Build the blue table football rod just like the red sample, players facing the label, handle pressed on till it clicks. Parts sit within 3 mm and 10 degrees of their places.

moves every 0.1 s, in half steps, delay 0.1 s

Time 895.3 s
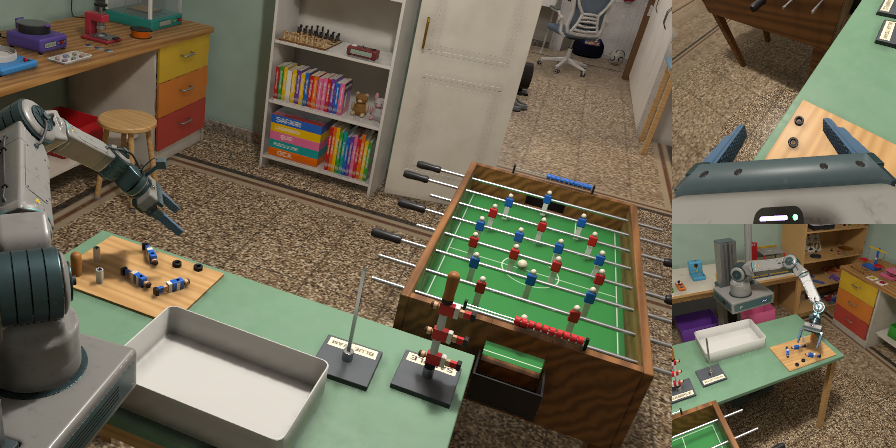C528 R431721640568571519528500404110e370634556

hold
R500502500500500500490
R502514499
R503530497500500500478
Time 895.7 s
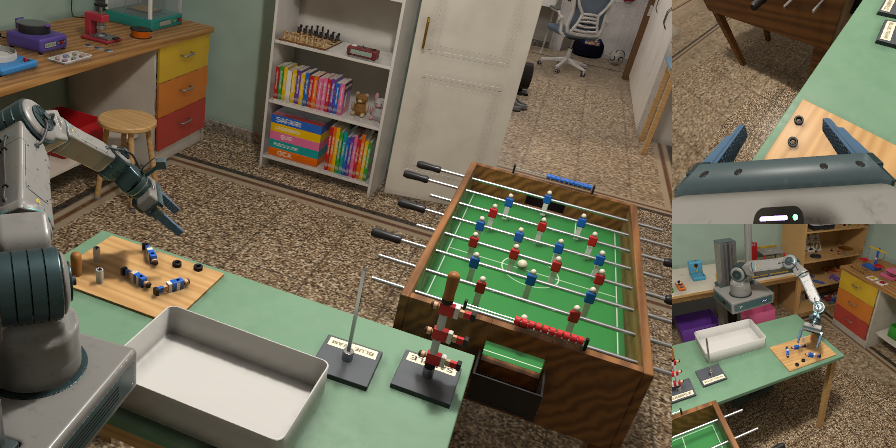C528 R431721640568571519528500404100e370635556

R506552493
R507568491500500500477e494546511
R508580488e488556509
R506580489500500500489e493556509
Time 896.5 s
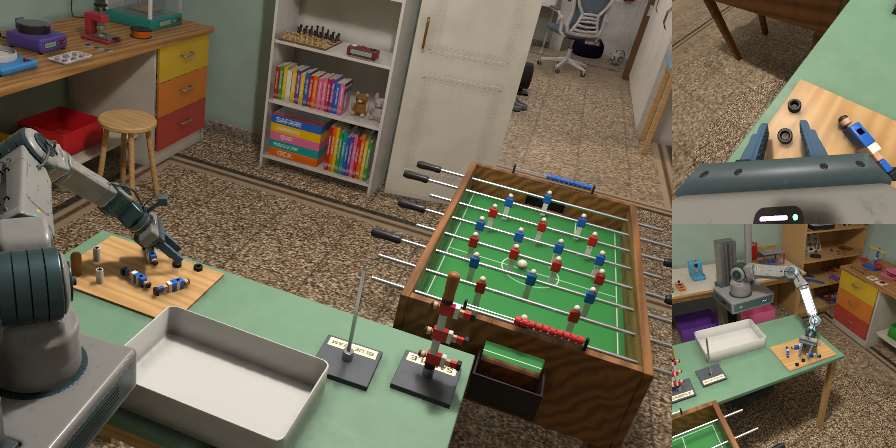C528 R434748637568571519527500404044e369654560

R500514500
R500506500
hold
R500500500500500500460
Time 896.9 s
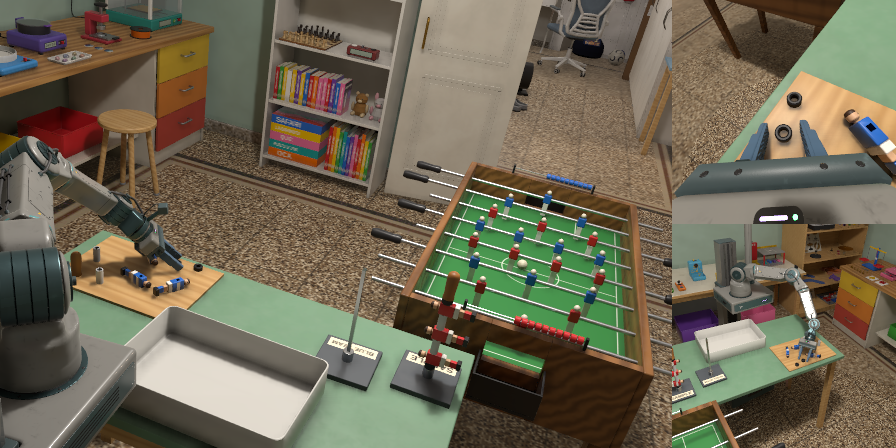C528 R434751637568571519528500404044e369655560

R500498500500500500460
R500498500500500500460
R499500498500500500490
R499500498500500500490
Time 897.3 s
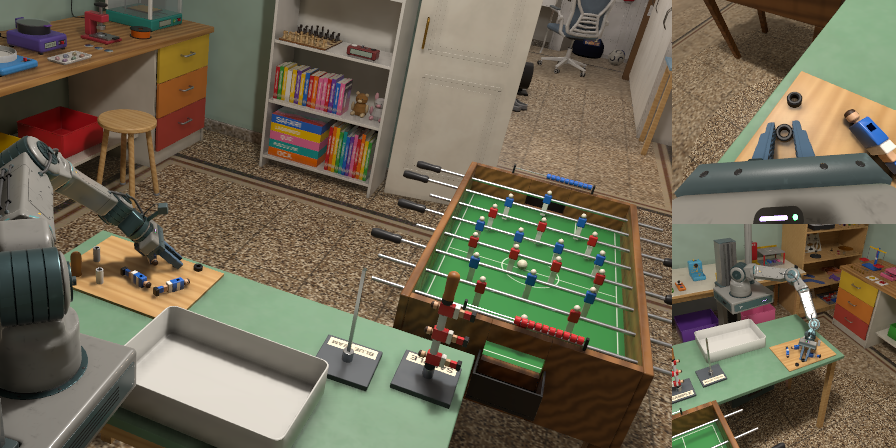C528 R434750637568571519527500404023e369655560

R500500500500500500490
hold
hold
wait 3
R502480499
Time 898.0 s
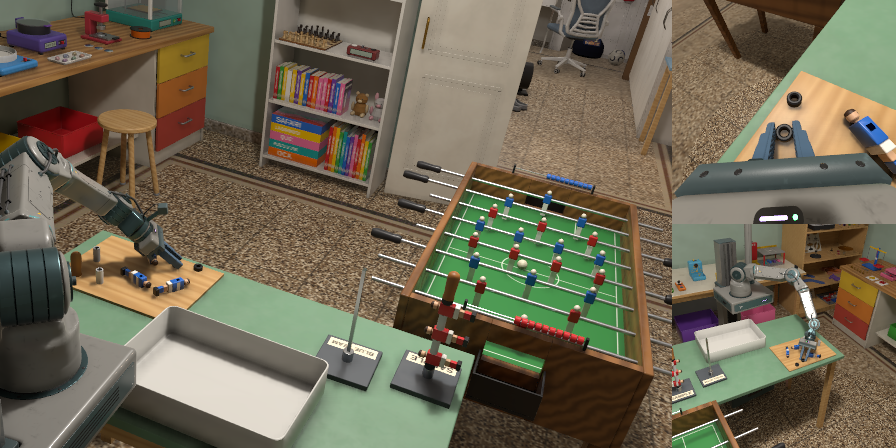C528 R434751637568571519527500404023e369655560

R505458496503500501500
R518434486
R539422474500500500500
R562426461
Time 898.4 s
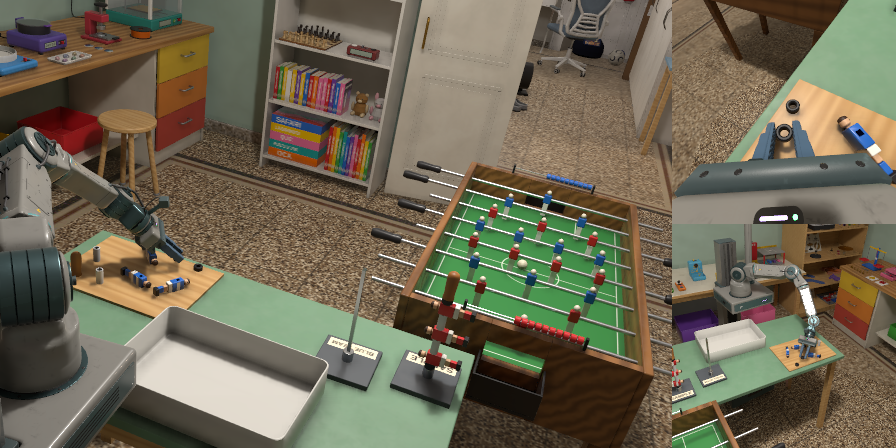C528 R436741635568571520528501404023e369644558

R578440451
R582448447
R582448447
R584448446
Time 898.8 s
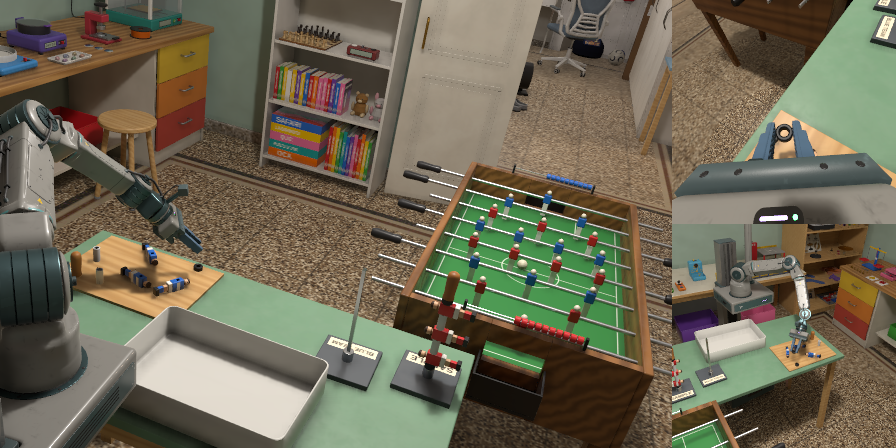C528 R451728625568571520528500404023e374630556

R586450445
R584450444
R584448444
R584448446
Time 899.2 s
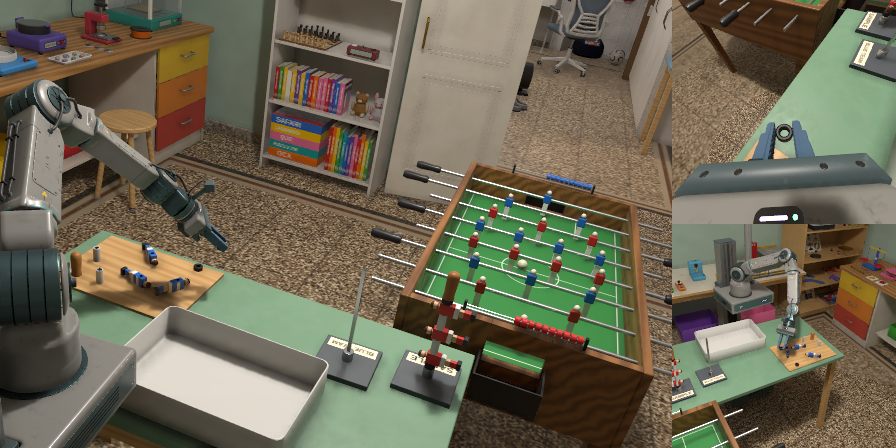C528 R469718614568571520528500404023e382619553

R584450446
R584450446
R584448444
R584448444
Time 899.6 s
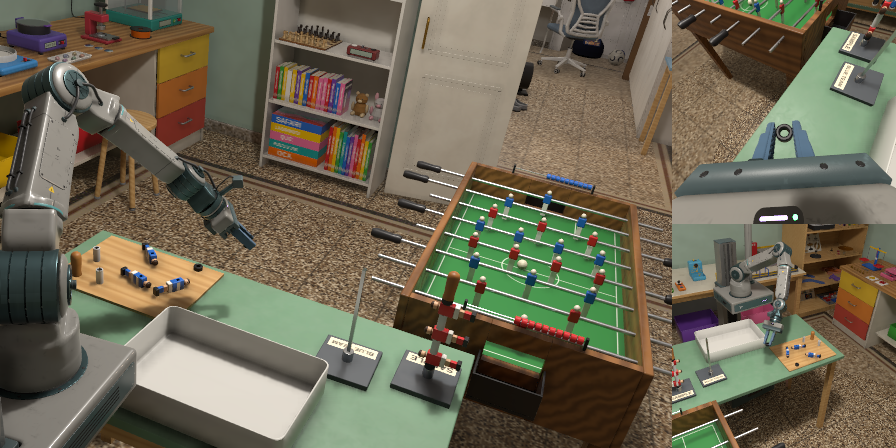C528 R486707603568571520528500404023e394608549

R584450444
R582450447
R582448447
R584448446
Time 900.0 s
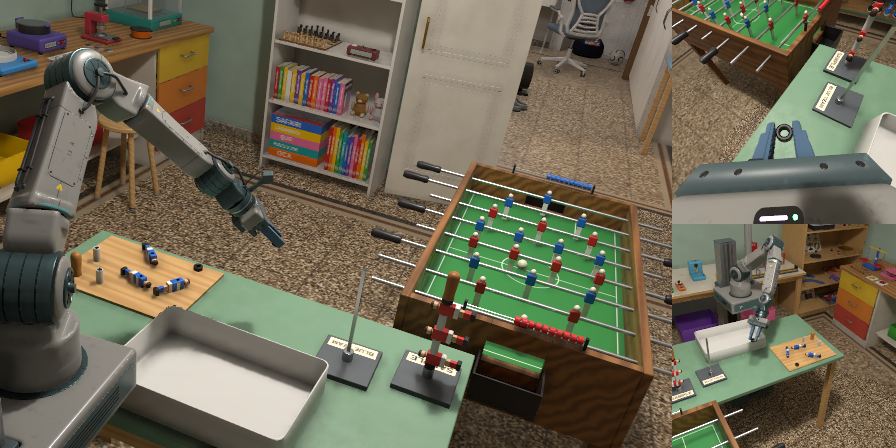C528 R503697591568571519527500404023e407599542

R584448446
R584448446501500497500
R582448445e560468451
R578452446e563470446
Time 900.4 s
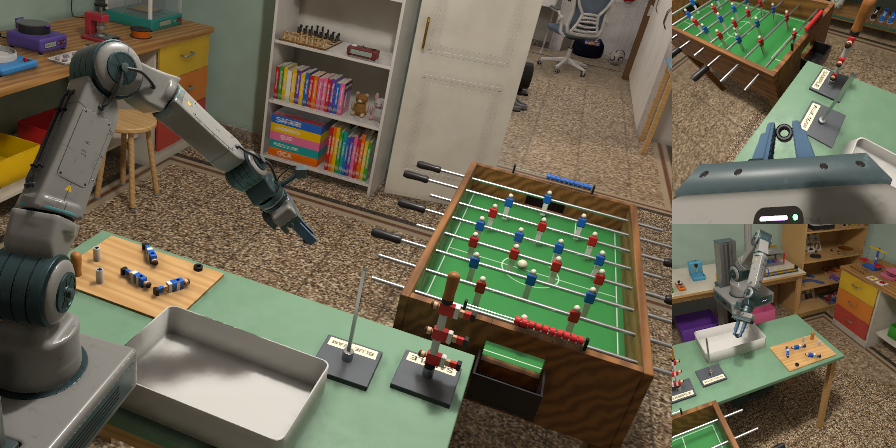C528 R520686580568571520528500404023e421591532

R573454450e562474444
R557466463e547482456
R534478478e530490471
R515488490e514496486
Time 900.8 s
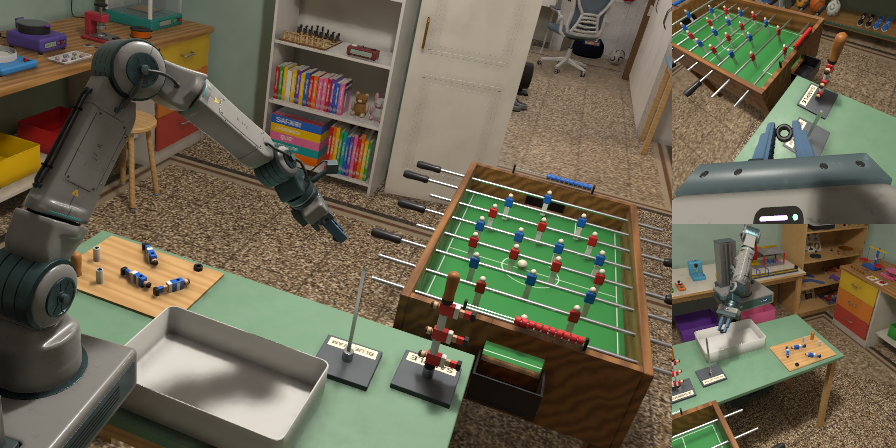C528 R534678571568571520527500404023e431587523

Re505500496
R500500500
hold
hold
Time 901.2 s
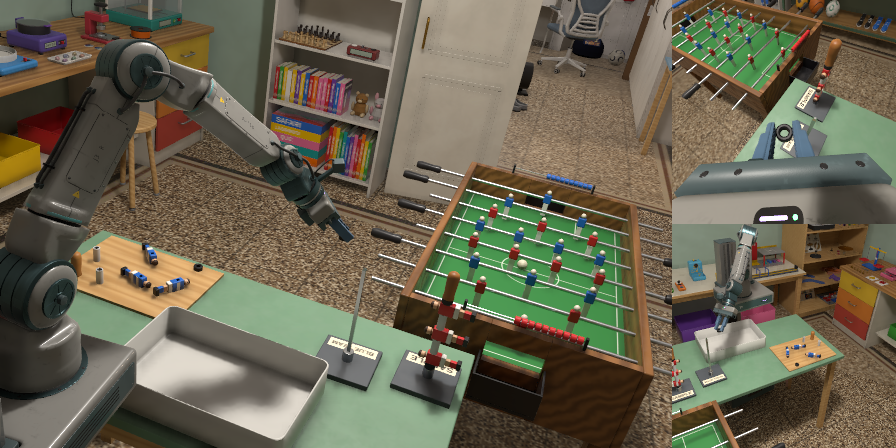C528 R535677570568570520528500404023e431587522

hold
R513502489
R527506477
R541510463499500503500
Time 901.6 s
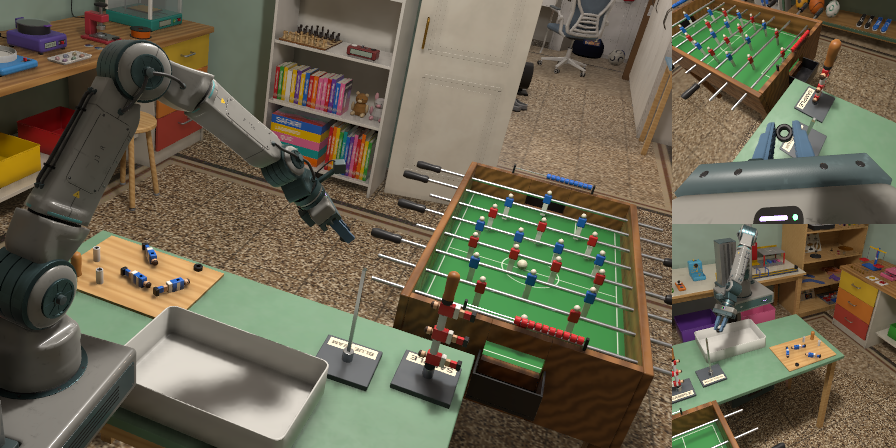C528 R537678568568570520528500404023e433587521

R546510457
R544512457
R538516464
R526522477
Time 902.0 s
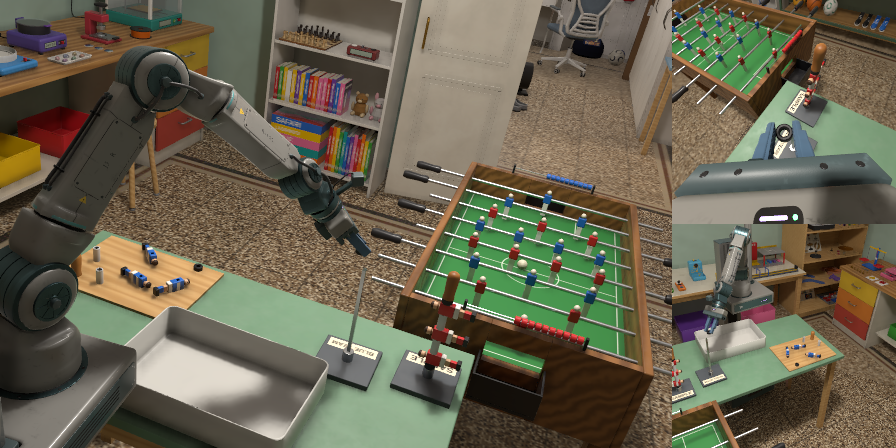C528 R546681560567571519528500404023e442588517

R511524489
R501522497
R498520501
R500518500
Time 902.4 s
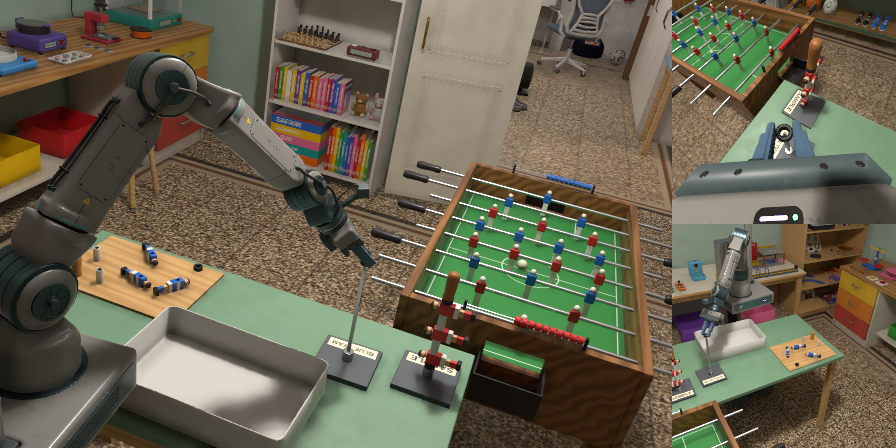C528 R547685558567571519528500404023e443590519

R500518500
R500526500
R501540502
R501562502
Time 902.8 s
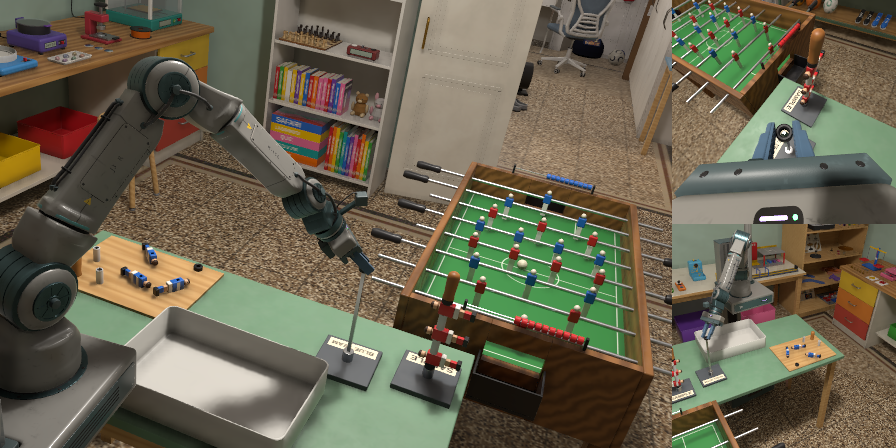C528 R548691558567571520528500404023e444593523

R500584500
R500596500
R500600500e514570559
R500600500e515574554
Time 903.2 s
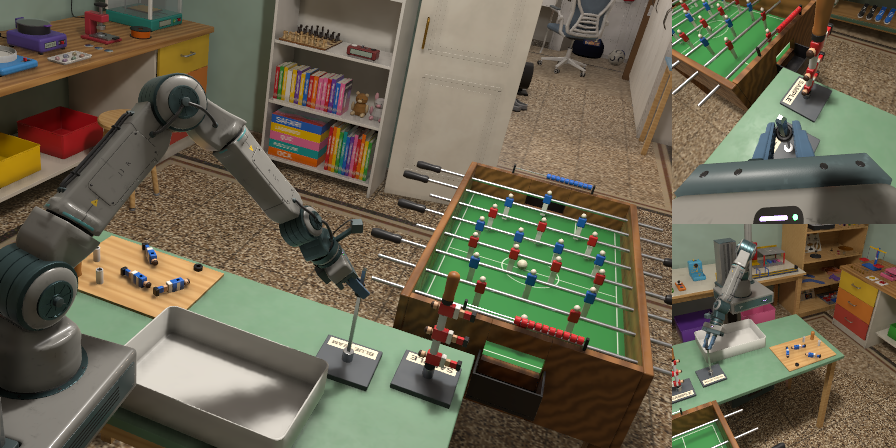C528 R548710558567571519527500404023e446606535

R500598500
R498598501
R498598501
R500592500
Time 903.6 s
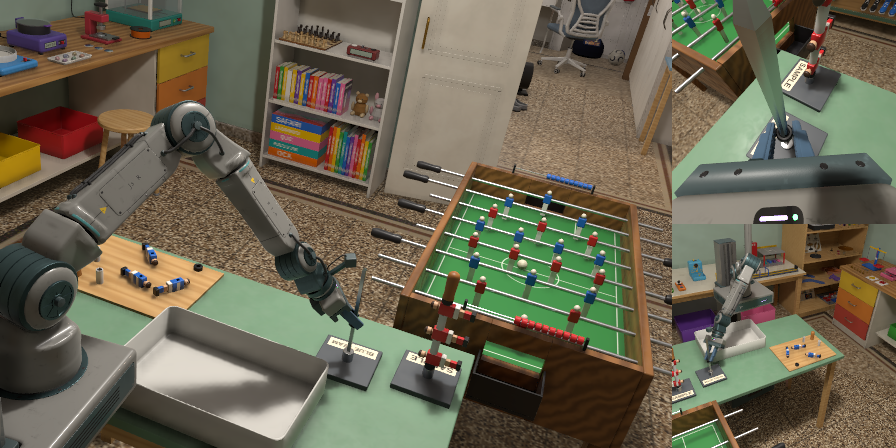C528 R548730558567571519528500404023e449623546

R500580500
R500556500
R497532499
R497514499
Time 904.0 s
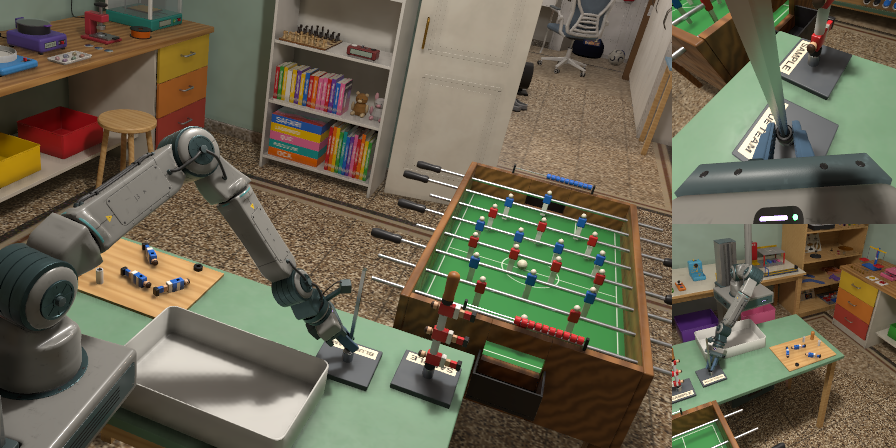C528 R548743558567571519528500404023e450634550

hold
hold
R500502500500500500521
hold
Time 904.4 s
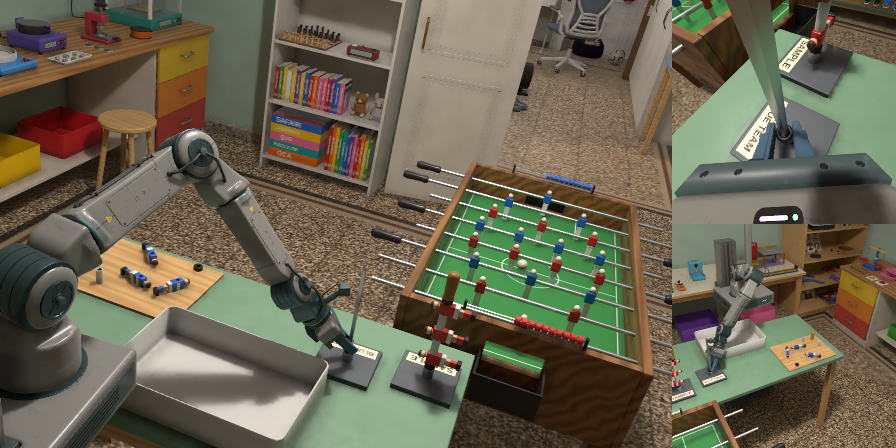C528 R547743558568571520528500404023e450635551

hold
hold
R499496498
R488484496
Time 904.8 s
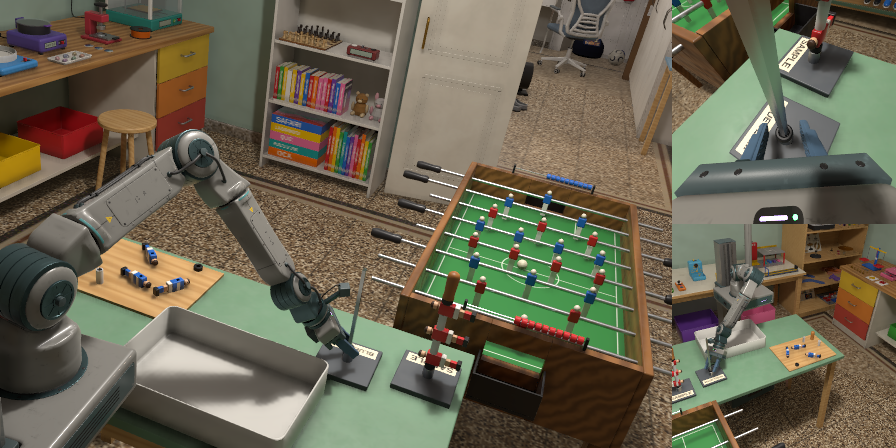C528 R547743558568571520528500404044e450635551

R472470494498498501500
R444456498498494501500
R424452508500488500500e446438499
R410466535500476500500
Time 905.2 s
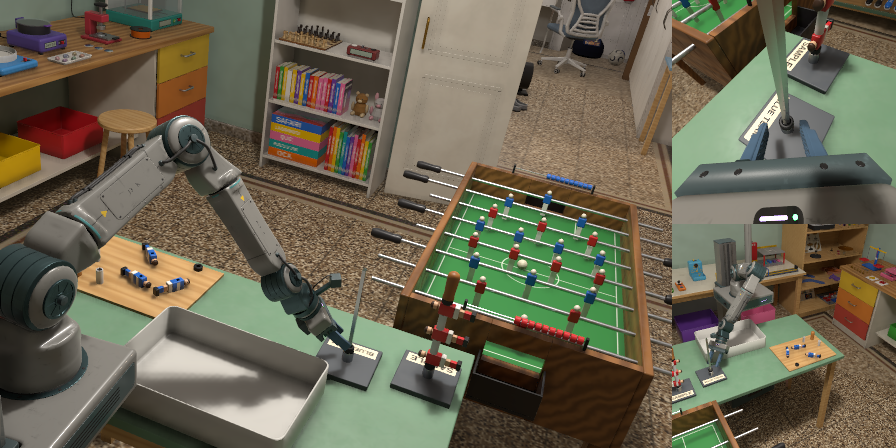C528 R537735558567571522532500405044e442626551

R408488555500466500500
R408502568500462500500
R406504568500460500497
R406502568500460500497
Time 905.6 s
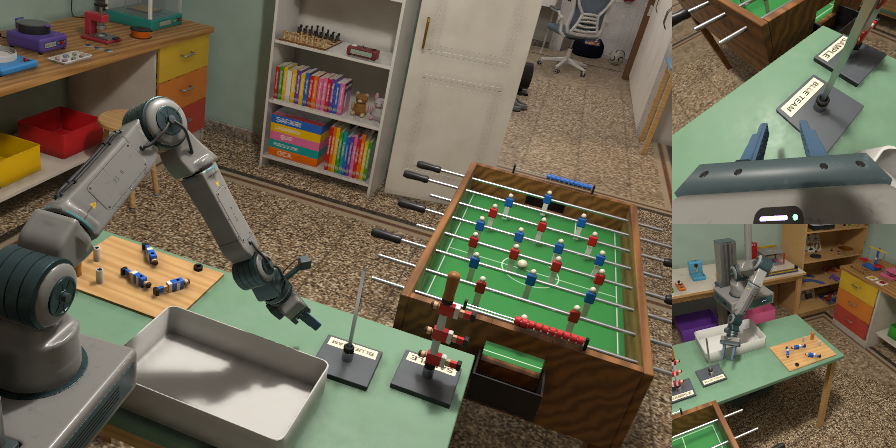C528 R518734571559571538555500417041e431622553

R406502566500460500500
R406502568500460500500e465488503
R406502566501460502500
R407502566501460502500
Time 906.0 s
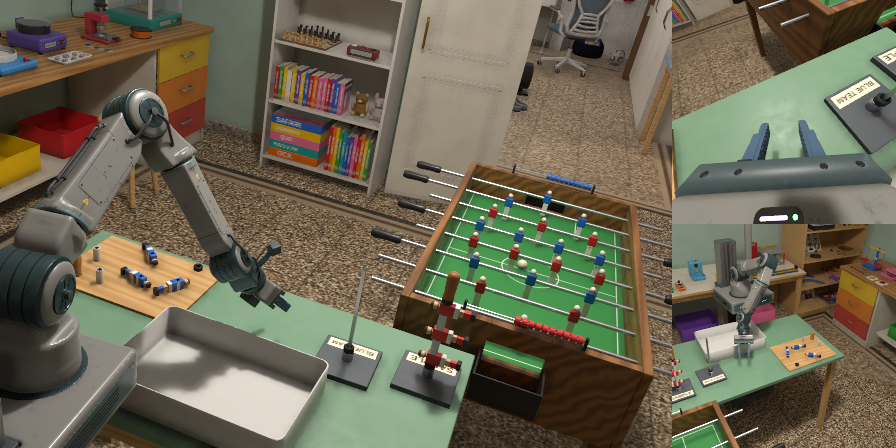C528 R499734585545571553576500435041e422620554

R406502566500460500500
R405502565500460500500
R403502565500462500500
R405502565500462500500
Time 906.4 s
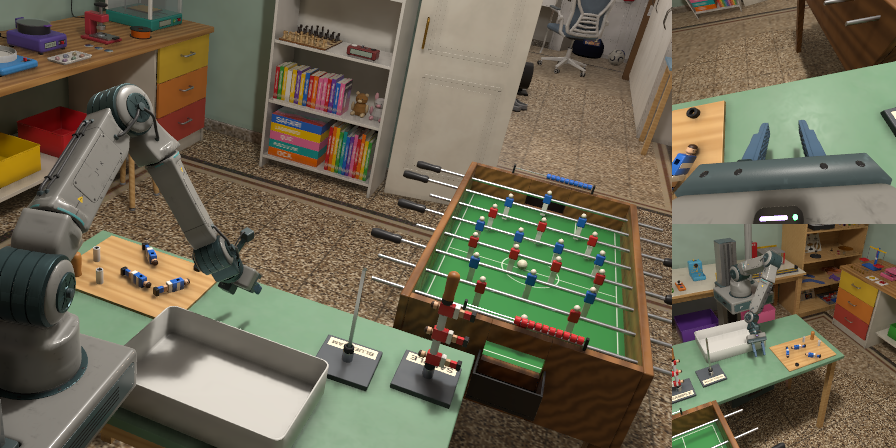C528 R479735598529572564591499459041e415619555

R405502565502460499500
R404502563501460502500
R403502561501460502497e485500501
R404500563500460500500e485498501
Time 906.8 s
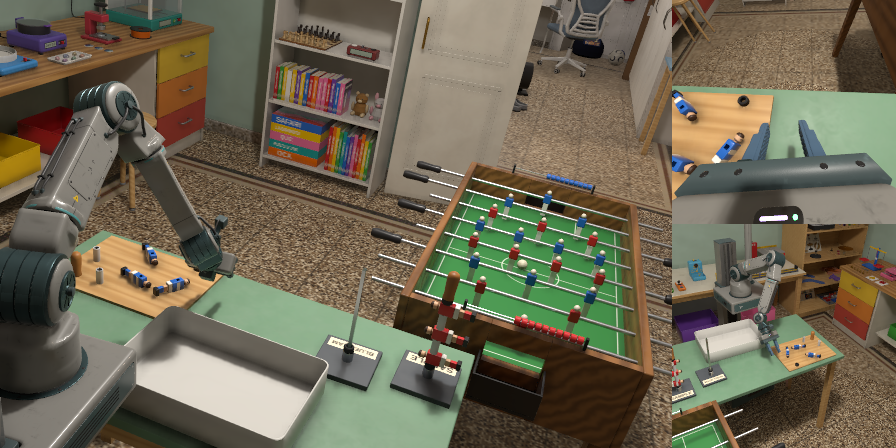C528 R459735612509571569599500487041e409619556

R403502561500460500500
R403502561500460500500
R403502561501460502500
R405500560501460502500
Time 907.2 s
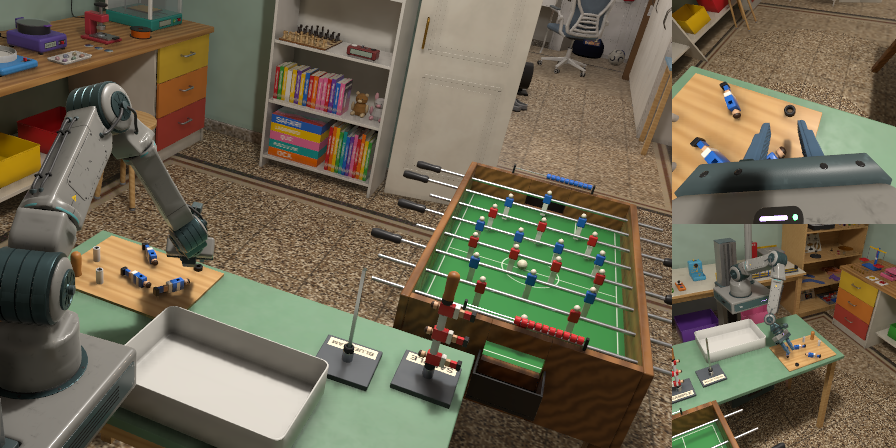C528 R439736625489571569599500515038e406620557

R405500558500462500500
R406502556500462500500
R412502551500464500500
R438500539500474500500
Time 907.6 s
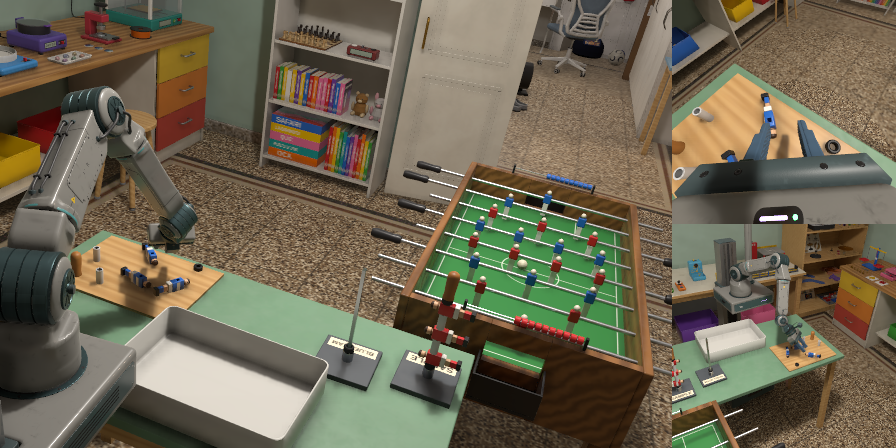C528 R420736636471571564591500541038e403624559

R460500524500484500500
R482500509500492500500
hold
hold
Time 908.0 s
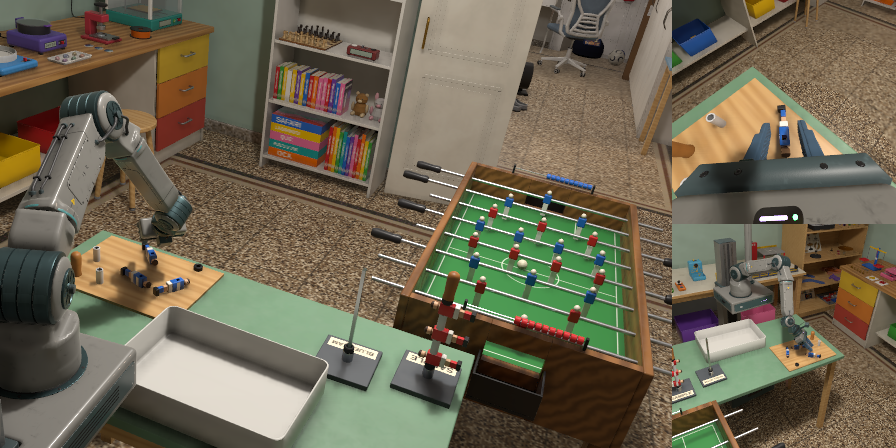C528 R415736640466572561588500548038e402625559

hold
R500500500
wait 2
R498516501503500501500
R498534501
R498554501
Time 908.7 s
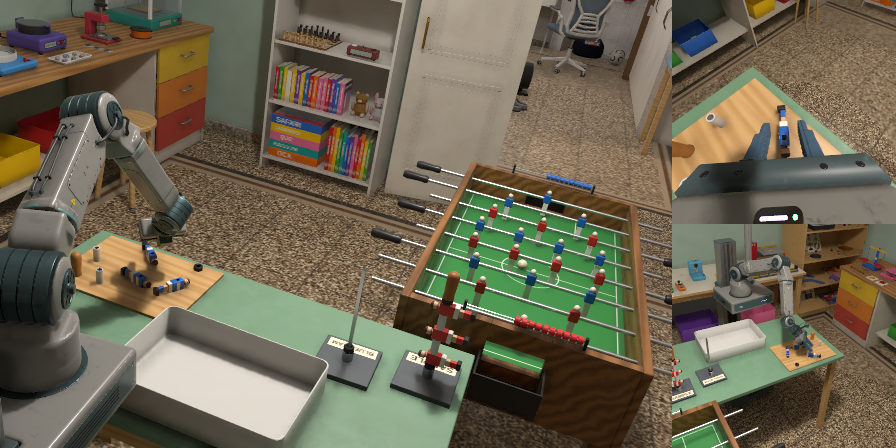C528 R414739640466571562588500548038e402628560

R496560501
R498552501
R500534500
R502516499
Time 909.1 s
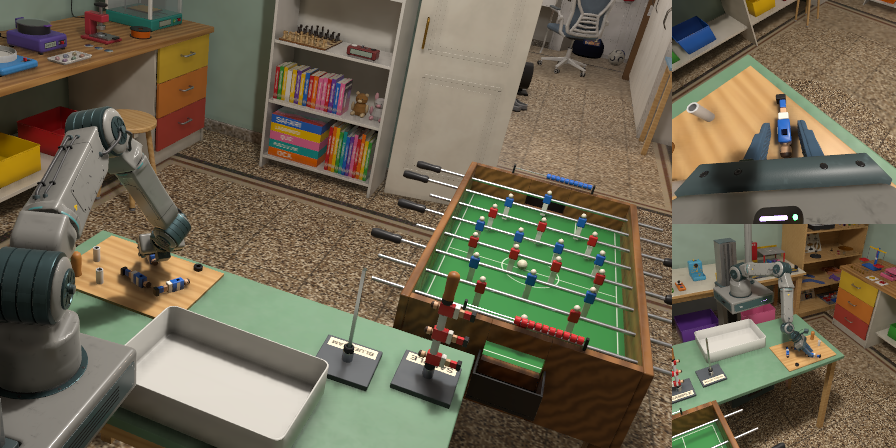C528 R414749640466571562588500548038e403636563

hold
hold
R500498500501500502462
hold
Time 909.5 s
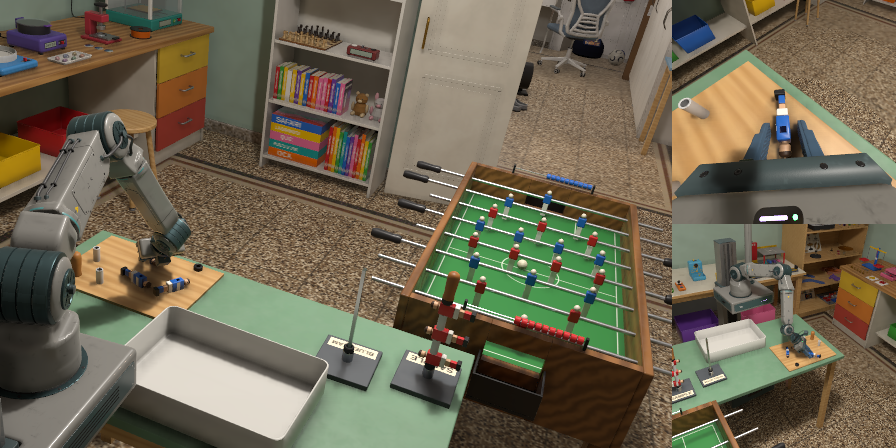C528 R414751640466571562588500548038e403637564

hold
hold
hold
hold
R502480499499502498500
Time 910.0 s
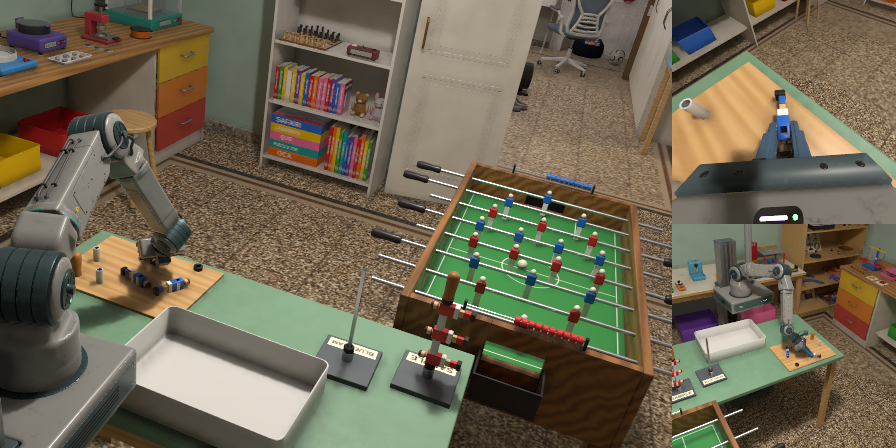C528 R414751640465570562588500548017e403637564

R507458497499504498500
R525434488500512500500
R545426478500524500500
R562436472500532500500
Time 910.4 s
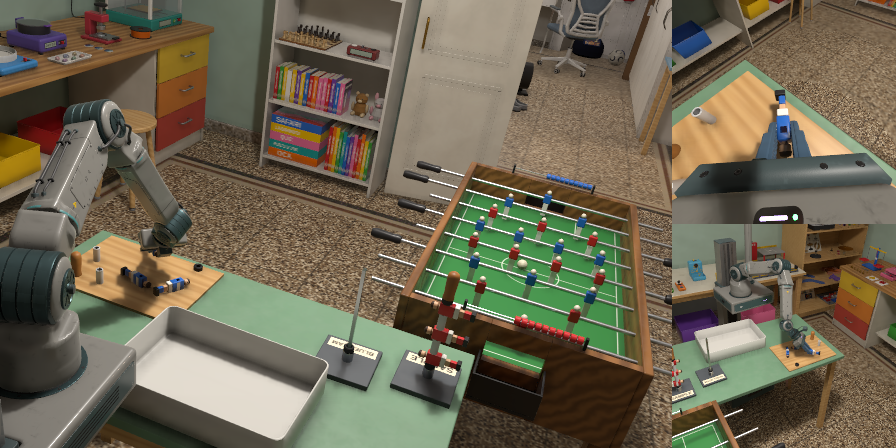C528 R419739638472570565592500540017e403626560

R571454468500536500500
R577464466500538500500
R577466466500540500500
R574466465500540500500
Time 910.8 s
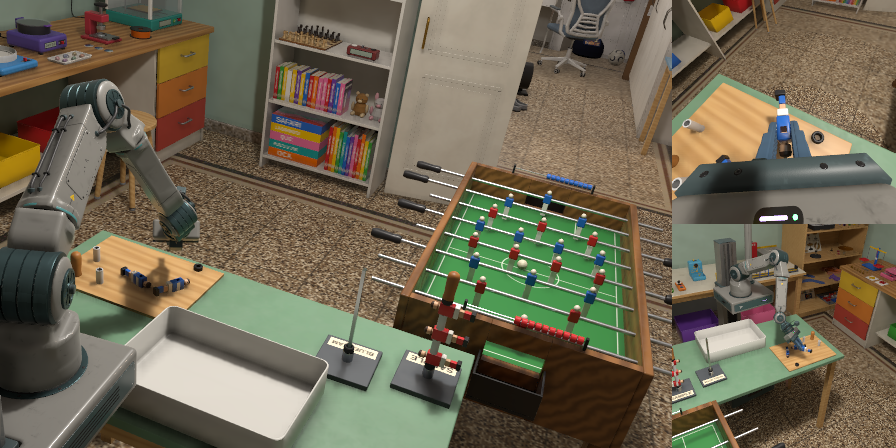C528 R434730631490570570599500514017e403616555

R574466465500540500500
R576466464500540500500
R576466464500540500500
R576468462499538498500
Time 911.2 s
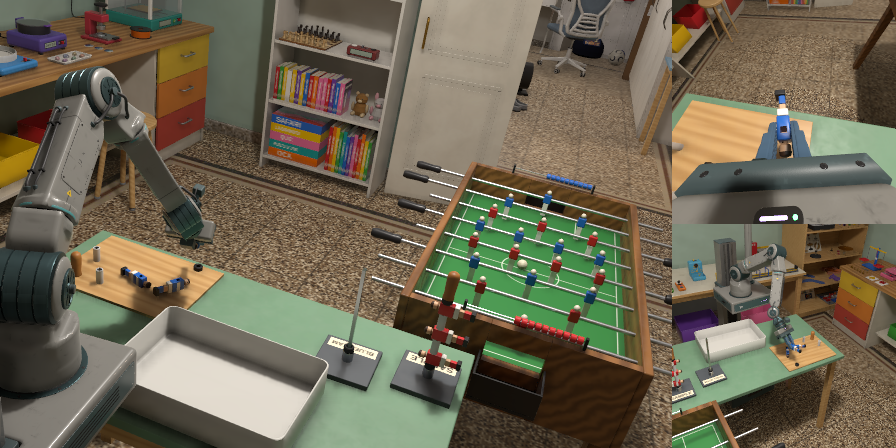C528 R450723623510570570599500485017e403610551

R576468462497538499500
R576466462500540500500
R576466462500540500500
R575466460500540500500
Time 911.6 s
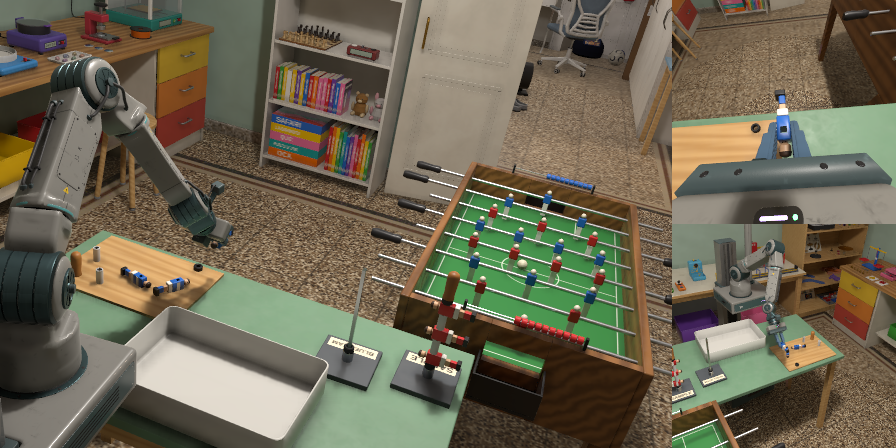C528 R465716615529570565591500459017e403605547

R575466460500540500500
R577466460500540500500
R575466460500540500500
R574466459500538500500
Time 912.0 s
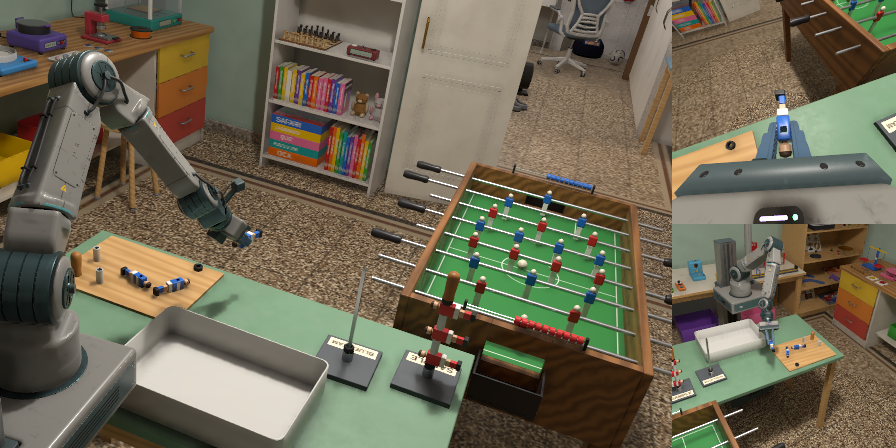C528 R481709607546571554576500435017e404602545

R574464459499538498500
R574464459500540500500
R572466459500540500500
R573466457498540501500
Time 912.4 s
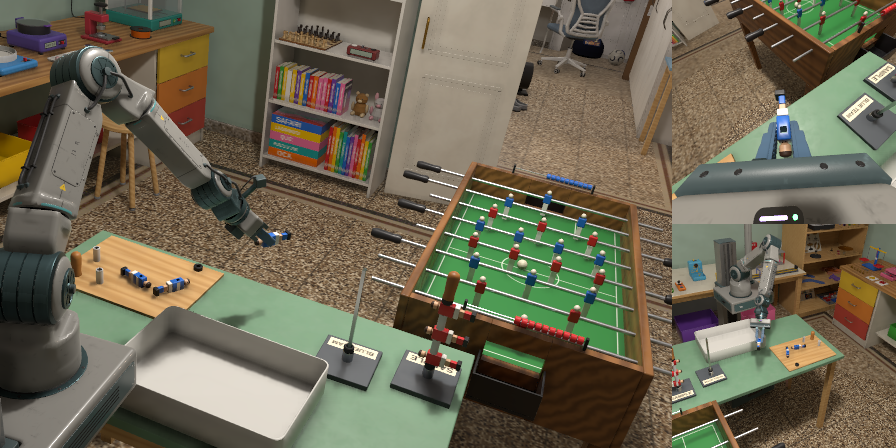C528 R496702598559571539554500416017e406600543

R571466457498540501500
R571466457500540500500
R571466457500538500500
R571466457499538498500
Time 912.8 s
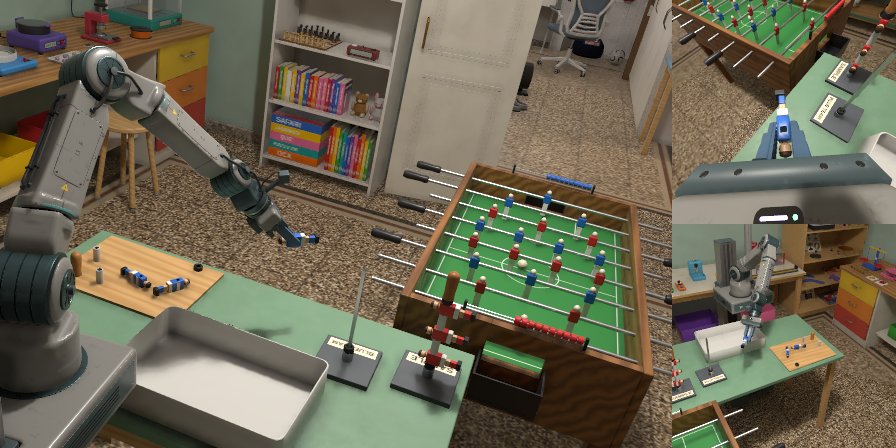C528 R511695589567571520529500404017e410600543

R569466456500540500500
R569468456500540500500e525516510
R569466456500538500500
R569466456500538500500
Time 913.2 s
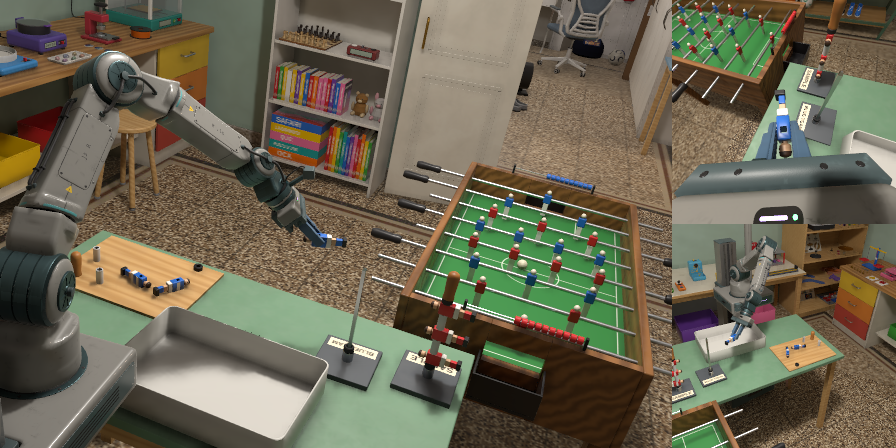C528 R525688580570571501501500400017e416602544

R567466457500540500500
R565468458500538500500
R558470462499534498500
R543478473499524498500
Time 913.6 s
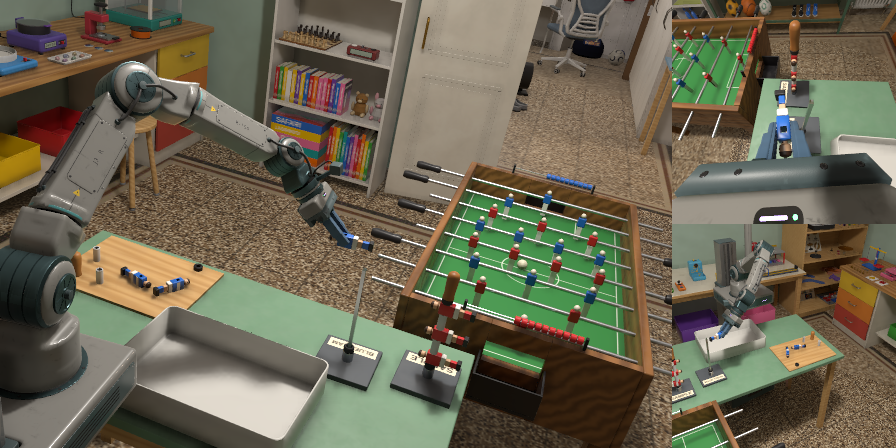C528 R538681571568571482474500403017e425606545

R526486484500516500500
hold
hold
R500500500
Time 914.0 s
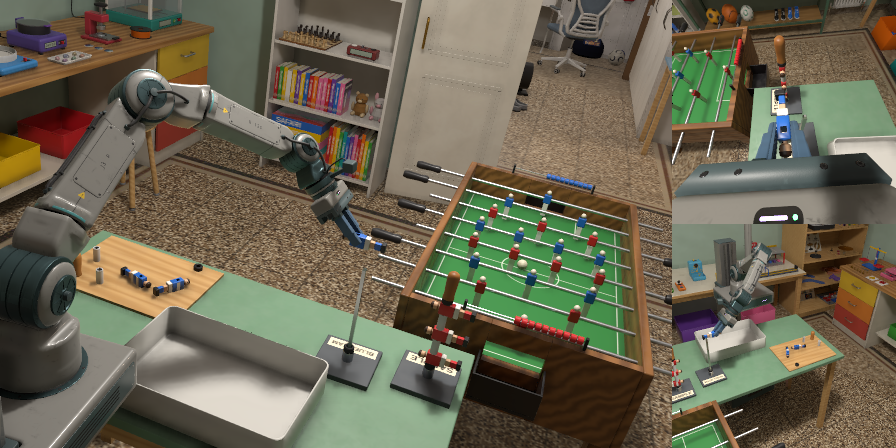C528 R542680569567571477467500405017e428608546

hold
hold
R508500482
R516500464499500498500
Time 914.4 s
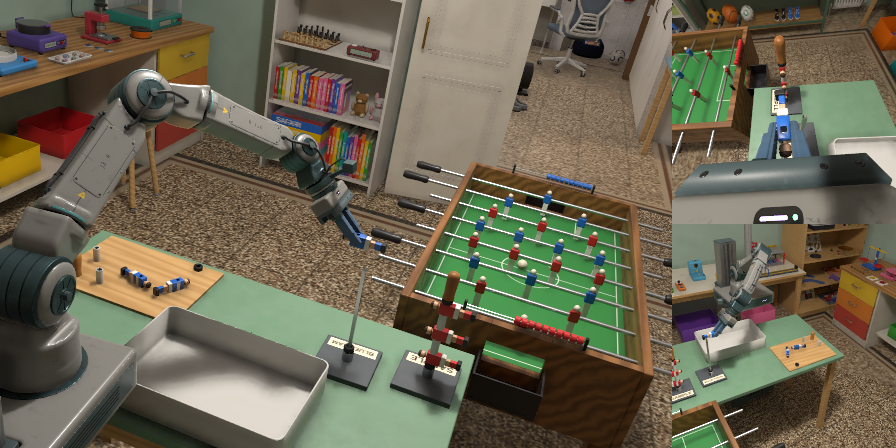C528 R542680568567571477468500405017e429608545

R525500448
R525504443499500498500
R518514459e506502500
R510522477e504512509
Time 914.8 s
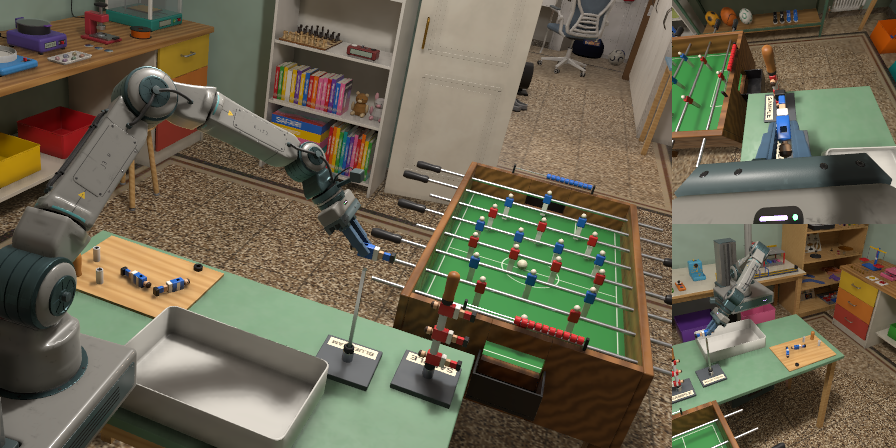C528 R547681558567570477468500405017e431606543

R502522495e502514510
R501520497e503510507
R500516500e502510506
R500520500e503510507
